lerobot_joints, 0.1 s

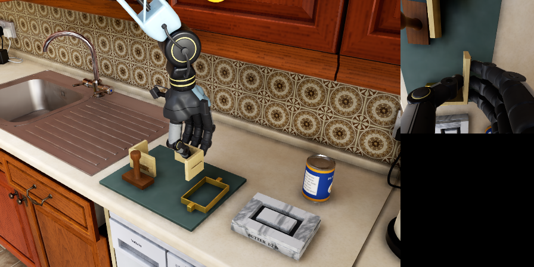R joints -23 43 -18 101 26 33 -35, 756 132 929, 10 5 -99, 90 42 11, 5, tips 0 -17 176, 30 11 178, 0 11 178, -30 11 178. Torso joints 564. Camera 379 -628 1428, 42 78 -48, 88 -47 0
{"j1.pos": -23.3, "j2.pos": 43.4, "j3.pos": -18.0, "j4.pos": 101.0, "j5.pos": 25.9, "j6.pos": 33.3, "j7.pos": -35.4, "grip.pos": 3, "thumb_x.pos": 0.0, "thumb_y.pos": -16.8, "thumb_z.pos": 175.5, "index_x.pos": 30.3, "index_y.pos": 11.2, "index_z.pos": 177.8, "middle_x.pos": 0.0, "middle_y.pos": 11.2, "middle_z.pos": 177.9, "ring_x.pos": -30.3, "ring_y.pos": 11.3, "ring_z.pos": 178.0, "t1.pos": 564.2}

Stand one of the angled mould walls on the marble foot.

{"j1.pos": -20.0, "j2.pos": 42.7, "j3.pos": -18.4, "j4.pos": 98.6, "j5.pos": 24.6, "j6.pos": 37.0, "j7.pos": -37.3, "grip.pos": 0, "thumb_x.pos": 0.0, "thumb_y.pos": -0.1, "thumb_z.pos": 168.2, "index_x.pos": 30.3, "index_y.pos": 3.6, "index_z.pos": 175.0, "middle_x.pos": 0.0, "middle_y.pos": 2.2, "middle_z.pos": 174.9, "ring_x.pos": -30.3, "ring_y.pos": 2.8, "ring_z.pos": 175.1, "t1.pos": 564.1}
